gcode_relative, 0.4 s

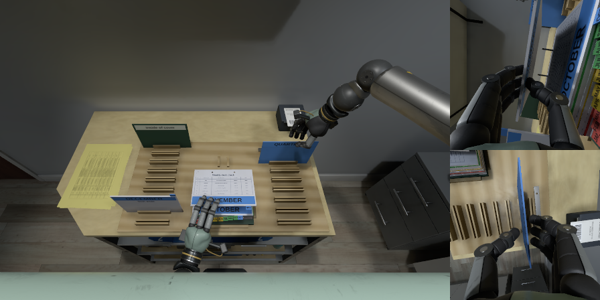R 603 -270 179, 11 30 -95, 99 -3 11, 17, tips 0 -18 145, 23 16 146, 0 17 147, -23 16 146. L 376 47 135, 95 -29 8, 6 -7 -100, 0, tips 0 8 144, 23 -7 147, 0 -7 146, -23 -8 146. Base. Head 0 55. Camera 126 -1 793, 57 0 -82, 0 -100 0

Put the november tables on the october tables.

T1 G91 G1 X0.0 Y0.0 Z0.0 A0.0 B0.0 C0.0 S17.0
T2 G91 G1 X-3.9 Y0.8 Z-17.9 A-0.5 B-2.5 C-0.1 S0.0
